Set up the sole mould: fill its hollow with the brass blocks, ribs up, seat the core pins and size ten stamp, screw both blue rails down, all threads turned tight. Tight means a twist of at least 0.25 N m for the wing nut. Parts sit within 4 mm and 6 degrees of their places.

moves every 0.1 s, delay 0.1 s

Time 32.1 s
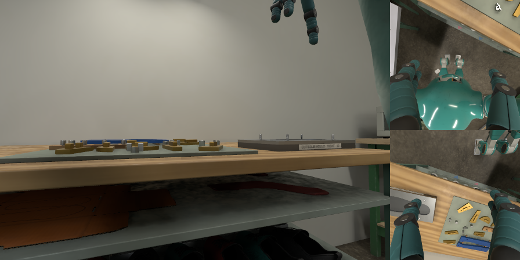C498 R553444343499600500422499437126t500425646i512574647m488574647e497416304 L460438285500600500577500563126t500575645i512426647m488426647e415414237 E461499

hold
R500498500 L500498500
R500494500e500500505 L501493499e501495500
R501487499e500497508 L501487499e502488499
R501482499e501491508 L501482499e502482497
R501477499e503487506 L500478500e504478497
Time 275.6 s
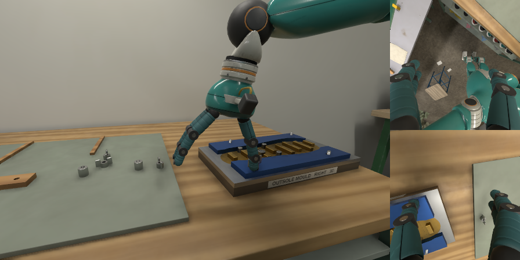C516 R509536330480598495404479483126t500423645i512574647m488574647e594465326 L404436203500600500569500572126t500575645i512426647m488426647e419414140 E454516

R500500522t500505502
R508501517t500501500
R513500513
R515500506t500496498
R516500500t500495498
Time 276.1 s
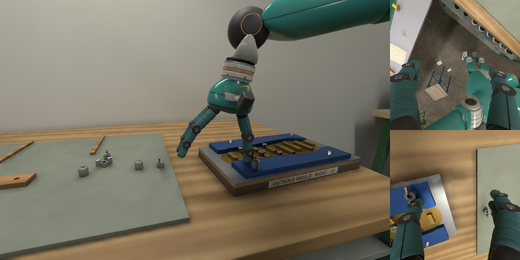C516 R513536337479598495404479482126t500431648i512574647m488574647e596462325 L404436203500600500569500572126t500575645i512426647m488426647e419414140 E454516

R515500494t500493497
R514500489t500492496
R509500483t500492496
R503500481
R496500483
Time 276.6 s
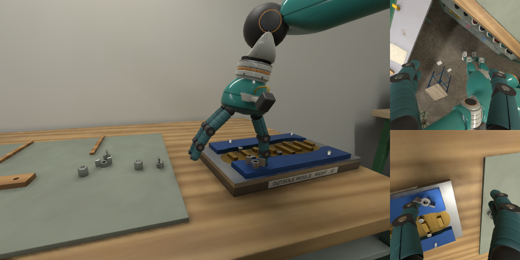C516 R517536331480598496404479481126t500422644i512574647m488574647e599456321 L404436203500600500569500572126t500575645i512426647m488426647e419414140 E454516

R491500487
R487500492t500502501
R484500497t500503502
R484500503t500505503
R486500509t500507504
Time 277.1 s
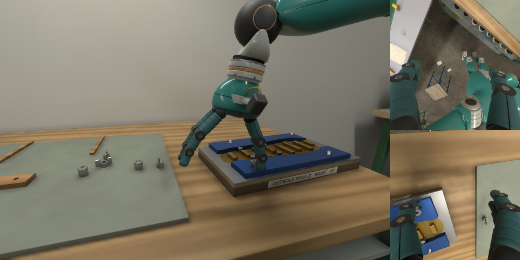C516 R511536328480598495404479481126t500419642i512574647m488574647e596463325 L404436203500600500569500572126t500575645i512426647m488426647e418414140 E454516

R490500514t500508504
R495500519t500507503
R501501522t500505502
R507501518t500501500
R513500512
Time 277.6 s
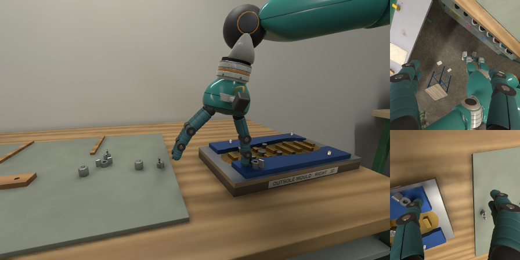C516 R510536336480598495404479482126t500430647i512574647m488574647e594465326 L404436203500600500569500572126t500575645i512426647m488426647e419414140 E454516

R516500506t500496499
R516500500t500495498
R516500494t500493497
R513500488t500492497
R509501483t500493497
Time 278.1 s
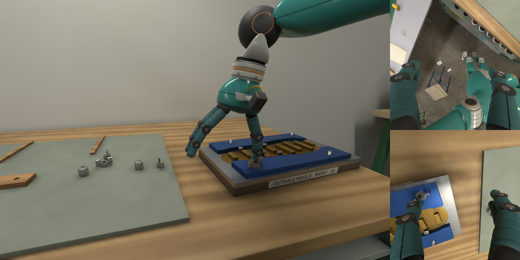C516 R517536335479598496404479481126t500426646i512574647m488574647e599457322 L404436203500600500569500572126t500575645i512426647m488426647e419414140 E454516

R502500482
R496500483
R490500487
R487501491t500502501
R485500497t500503501e490513508
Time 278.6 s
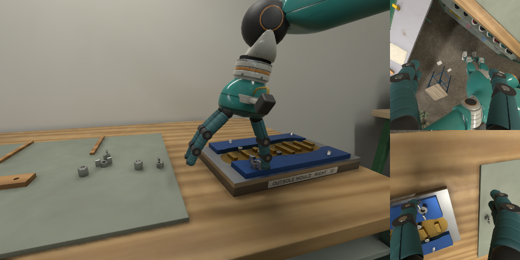C516 R515536328480598495404479481126t500420643i512574647m488574647e599458322 L404436203500600500569500572126t500575645i512426647m488426647e419414140 E454516

R484500503t500505502
R486500510t500506502
R490500514t500506503
R496499519t500505503
R501500522t500504502
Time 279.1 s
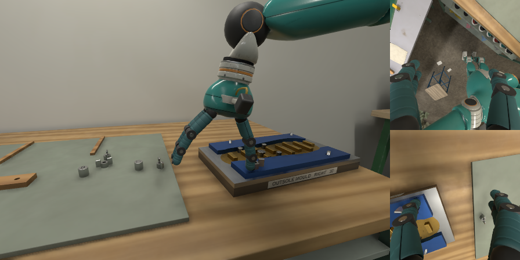C516 R509536331480598495404479483126t500425645i512574647m488574647e594465326 L404437203500600500569500572126t500575645i512426647m488426647e419414140 E454516

R507500517t500501500
R512500512
R515500506t500496498
R517500501t500495498
R515500494t500493498
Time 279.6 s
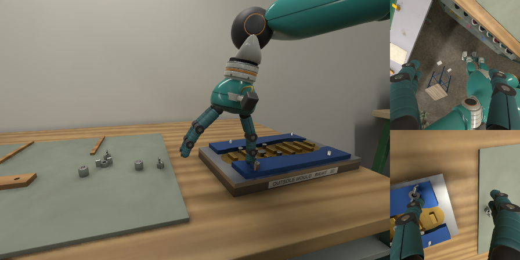C516 R513536337479598495404479481126t500431647i512574647m488574647e596462325 L404437203500600500569500572126t500575645i512426647m488426647e419414140 E454516

R513500489t500492497
R508494491t500493497
R504487497
R505486501500499497500
R507489503501498496500
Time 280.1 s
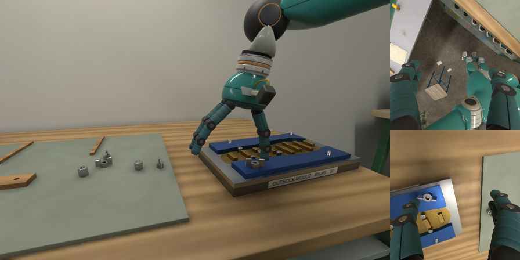C516 R518533335480598496404479481126t500422644i512574647m488574647e600455321 L404436203500600500569500572126t500575645i512426647m488426647e419414140 E454516

R505494503501498497500t500502501
Rt500503501
R501500500
hold
hold
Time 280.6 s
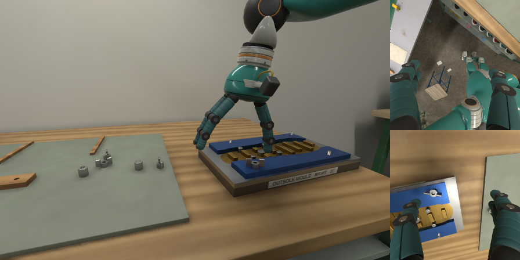C516 R520531335484599496404483478126t500425645i512574647m488574647e600453320 L404436203500600500569500572126t500575645i512426647m488426647e419414140 E454516

hold
R502501501500500499500
R512504503502496494500
R523507505503493489500
R524507505502493489500
R518505505502494491500
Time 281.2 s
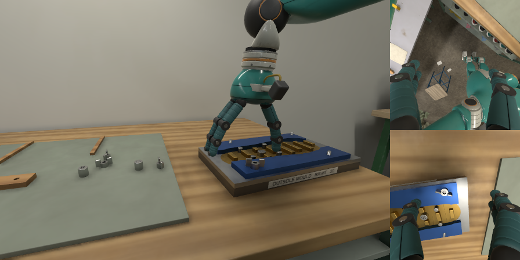C516 R528533337496600498405495471126t500425645i512574647m488574647e600453320 L404436203500600500569500572126t500575645i512426647m488426647e419414140 E454516

R510502503
hold
hold
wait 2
Rt500500499i500498500m500497500
Rt500513504i500485504m500485504
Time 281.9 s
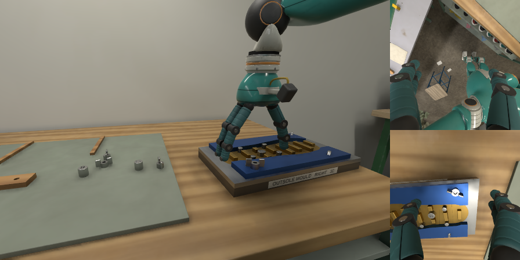C516 R530533338500600500405500468126t500425645i512574647m488574647e600453320 L404436203500600500569500572126t500575645i512426647m488426647e419414140 E454516

Rt500525507i500480505m500480505
Rt500525506i500480504m500480504
Rt500523504i500480503m500480503
Rt500516501i500480501m500480501
Rt500512500i500480500m500480500
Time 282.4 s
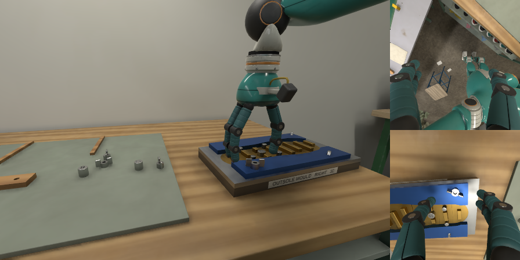C516 R530533338500600500405500468070t500457652i512544652m488544652e600454320 L404436203500600500569500572126t500575645i512426647m488426647e419414140 E454516

Rt500509499i500485499m500484499
Rt500509498i500489498m500488498
Rt500509497i500492498m500492498
Rt500510496i500493497m500494497
Rt500510496i500494497m500495497
